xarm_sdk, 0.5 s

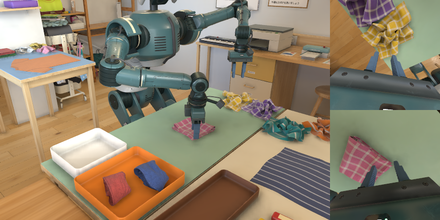R 464 -219 31, -8 7 -99, 70 -71 -11, 49. L 377 236 129, -1 -1 -100, -71 -70 1, 35. Base. Camera 1028 -982 565, -62 66 -42, 73 69 -1
right.set_servo_cartesian([464.1, -219.2, 31.3, -173.9, 0.4, 44.5])
right.set_gripper_position(380)
left.set_servo_cartesian([376.6, 235.6, 129.3, 179.5, 0.0, -45.6])
left.set_gripper_position(272)
base.move(0.0, 0.0, 0.0)

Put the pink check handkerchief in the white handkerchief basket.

right.set_servo_cartesian([463.9, -219.4, 14.5, -173.9, 0.4, 44.5])
base.move(-0.2, 0.0, 0.0)
